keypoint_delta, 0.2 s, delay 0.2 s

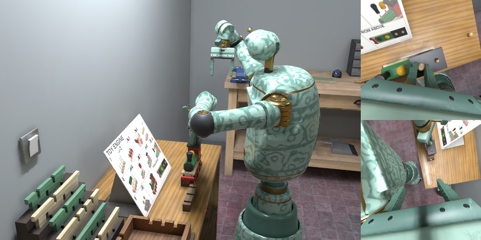R 200 421 1767, -6 94 -32, -98 0 19, 80. L 68 686 1565, -22 96 20, 68 0 74, 17. Base. Camera 843, 0 35 94, 100 -1 0

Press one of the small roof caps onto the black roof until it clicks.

R500500500 L499496500490501488512501512 B500500500
